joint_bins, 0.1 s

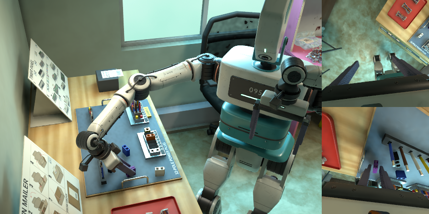R joints 88 35 -110 38 -57 107 -149, 478 -348 45, -50 27 -82, -49 -87 1, 31. L joints 135 35 -98 106 -50 98 -109, 350 130 314, 0 0 -100, 0 -100 0, 128. Torso joints 312. Base. Camera 1253 233 1035, -71 -40 -58, -51 86 2

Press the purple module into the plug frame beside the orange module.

128 128 128 128 128 128 128 0 128 128 128 128 128 128 128 255 128 128 128 128
